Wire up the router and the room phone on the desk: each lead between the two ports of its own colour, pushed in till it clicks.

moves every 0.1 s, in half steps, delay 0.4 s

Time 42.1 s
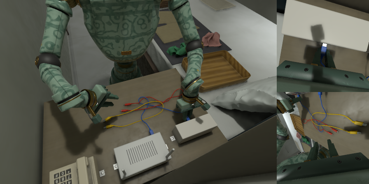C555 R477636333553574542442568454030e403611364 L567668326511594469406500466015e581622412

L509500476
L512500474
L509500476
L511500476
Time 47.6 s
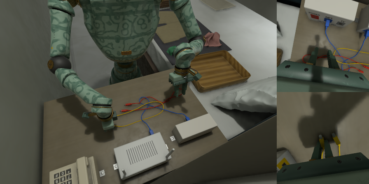C555 R468676318500600500469500595011e414615366 L557651351512594468406500466031e587623426

R506480508486442498500
R505482510486442498500
R507484512488442498500 L496500501498504501500
R508484515488442498500 L473500492492522506500
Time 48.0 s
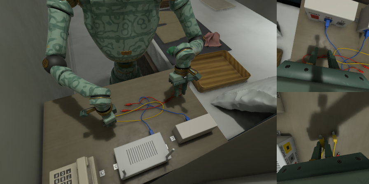C555 R469666318502600494442507581011e409613365 L557651351512594468406500466031e587623426

R510486516488442498500 L450498485484540512500
R509488517488442498500 L438496484477550514500
R509490519489442497500 L436496485476552516500
R509490519489442497500e481506513 L436496485476552516500
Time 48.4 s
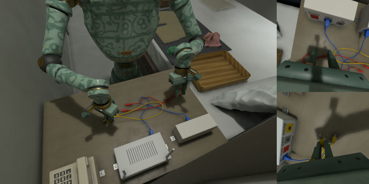C555 R470662320509599486413514547011e404613366 L557651351511594467406500467031e587623427

R511492520486442498500 L436496485476552516500
R511494520486442498500 L437494487476552516500
R511494520488442498500 L436494489476552516500
R510494522488442498500 L436496489478552516500
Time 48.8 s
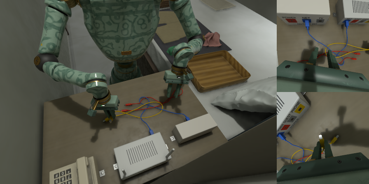C555 R472659324518597483402519503011e399613368 L545650348488588455401488502031e588624431

R510494522486442498500 L436496489478552516500
R510496522486442498500 L436494491476552516500
R510496524488442498500 L437494494476552516500e481508473
R510496524488442498500 L437494494477552514500e474510467
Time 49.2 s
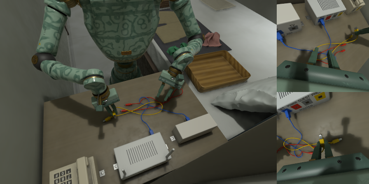C555 R475658328527595483411518459011e395614370 L531650345460577451411481542031e588624432

R510496524488442498500 L440494492477550514500e470508460
R508496523488442498500 L439494494478552516500e464508454
R508496523488442498500 L440494497478552516500
R508496523487442496500 L442496497477552514500
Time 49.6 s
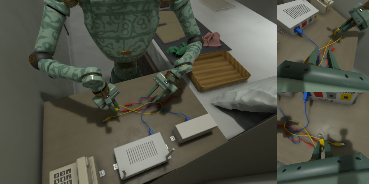C555 R477657333535593488438513423011e392613371 L517649342434563460437482576031e586625428

R508496523489446497500 L448496499478548512500
R504498514492466500500 L469496499487530509500
L489498501
R501500502500498500500
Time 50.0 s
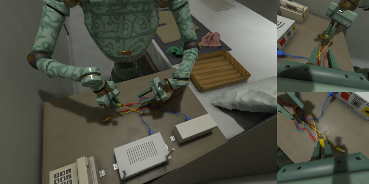C555 R479656338540591496478506403011e391612371 L503648341415549481473491596031e578627418

hold
hold
hold
hold
